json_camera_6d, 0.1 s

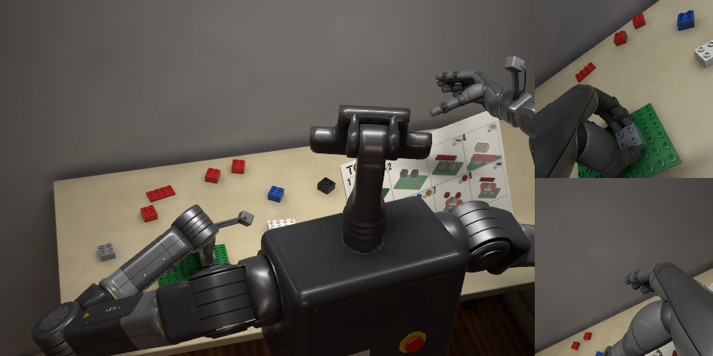R 344 -167 1558, -88 14 45, 27 -64 72, 96, tips 15 -12 123, 21 106 124, 4 106 125, -13 107 122, -28 104 102. L -131 162 1689, 9 71 70, 24 66 -71, 25, tips 16 -25 124, 23 -65 126, 3 -65 124, -10 -42 56, -22 -42 51. Base. Camera 1297, 3 -74 -67
{"right": {"position": [0.344, -0.167, 1.558], "rotation": [-0.390, -0.757, -0.525, 0.265, -0.638, 0.723], "gripper": 0.096, "thumb": [0.015, -0.012, 0.123], "index": [0.021, 0.106, 0.124], "middle": [0.004, 0.106, 0.125], "ring": [-0.013, 0.107, 0.122], "little": [-0.028, 0.104, 0.102]}, "left": {"position": [-0.131, 0.162, 1.689], "rotation": [0.967, -0.228, 0.113, 0.240, 0.665, -0.707], "gripper": 0.025, "thumb": [0.016, -0.025, 0.124], "index": [0.023, -0.065, 0.126], "middle": [0.003, -0.065, 0.124], "ring": [-0.010, -0.042, 0.056], "little": [-0.022, -0.042, 0.051]}, "base": [0.000, 0.000, 0.000]}

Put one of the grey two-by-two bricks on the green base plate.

{"right": {"position": [0.344, -0.167, 1.558], "rotation": [-0.389, -0.757, -0.525, 0.265, -0.638, 0.723], "gripper": 0.096, "thumb": [0.015, -0.012, 0.123], "index": [0.021, 0.106, 0.124], "middle": [0.004, 0.106, 0.125], "ring": [-0.013, 0.107, 0.122], "little": [-0.028, 0.104, 0.102]}, "left": {"position": [-0.131, 0.163, 1.691], "rotation": [0.975, -0.204, 0.087, 0.204, 0.670, -0.714], "gripper": 0.010, "thumb": [0.020, -0.068, 0.103], "index": [0.020, -0.040, 0.116], "middle": [0.005, -0.045, 0.115], "ring": [-0.010, -0.043, 0.056], "little": [-0.021, -0.041, 0.052]}, "base": [0.000, 0.000, 0.000]}
